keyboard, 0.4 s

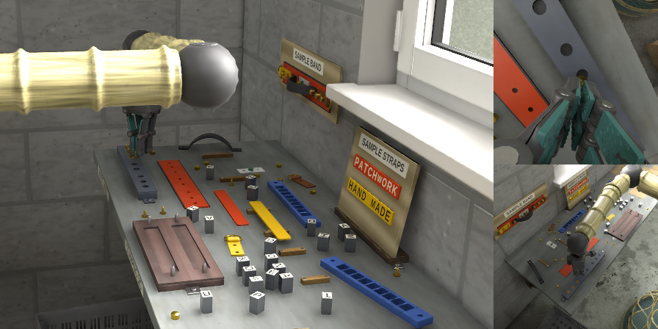R -228 556 1754, -1 100 -1, -85 0 53, 4. Camera 612, 1 32 95, 100 -4 0

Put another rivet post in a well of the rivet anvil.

> a3 f10 s3 x4
